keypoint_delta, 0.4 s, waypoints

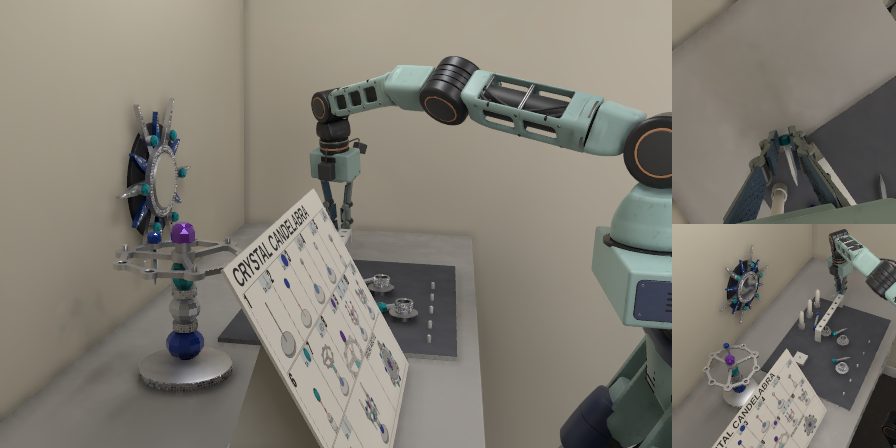R 17 397 1641, 8 98 16, 88 0 -48, 18. Base. Camera 1268, 1 23 97, 100 -2 0

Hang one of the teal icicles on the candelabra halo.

R499457508497496510488499517 B500500500
